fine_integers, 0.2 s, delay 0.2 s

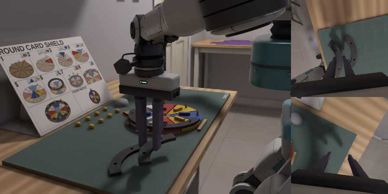R 539 -291 104, -1 0 -100, 27 -96 0, 71. L 319 330 65, 1 0 -100, 100 -6 1, 26. Base. Camera 66 874 359, 42 -86 -29, -90 -43 -2
53910,-29084,10403,31109,4302,-93,7149,31913,33020,6479,22885,21454,43,2587,0,0,0

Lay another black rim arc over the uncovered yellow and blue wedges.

53944,-29104,10390,31110,4305,-96,7149,31840,24808,8431,27855,14453,-28,2202,8,-3,-4
